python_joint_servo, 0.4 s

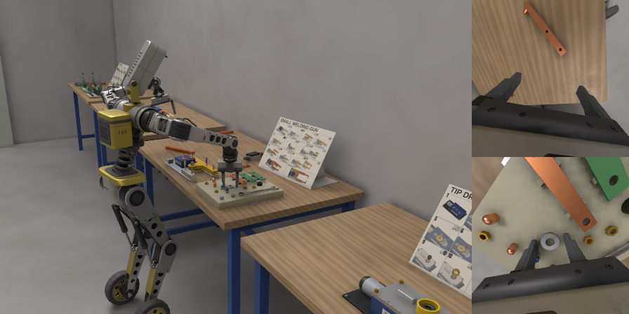R joints 63 106 -83 113 -91 69 -42, 264 -499 897, 0 0 -100, 76 -65 0, 50. L joints 101 78 -87 100 -80 90 -105, 434 383 1060, 19 -17 -97, -76 60 -26, 110. Torso joints 420. Base. Camera -953 -2074 1664, 59 75 -30, 78 -62 0
right.servo_j([1.100, 1.859, -1.449, 1.978, -1.583, 1.213, -0.733])
right.gripper.move(0.050)
left.servo_j([1.766, 1.362, -1.510, 1.749, -1.398, 1.566, -1.834])
left.gripper.move(0.110)
torso.move(0.420)
base.move(0.000, 0.000, 0.000)

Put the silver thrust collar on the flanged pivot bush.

right.servo_j([1.100, 1.863, -1.451, 1.979, -1.578, 1.207, -0.738])
right.gripper.move(0.000)
